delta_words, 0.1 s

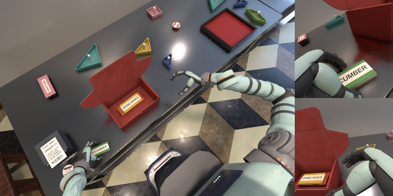R 126 637 327, -74 57 -34, -42 0 91, 69, tips 12 -2 105, 18 80 105, 3 80 105. L -251 812 58, 35 91 21, 42 5 -91, 59, tips 14 -3 105, 18 -73 105, 4 -76 105. Base. Camera 826, -1 92 38, 100 1 0

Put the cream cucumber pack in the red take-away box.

R right 0 tipaway 0t500500500i500500500m500501500 L right 1 down 2 tipaway 0 close 15t499489500i500506500m500505500
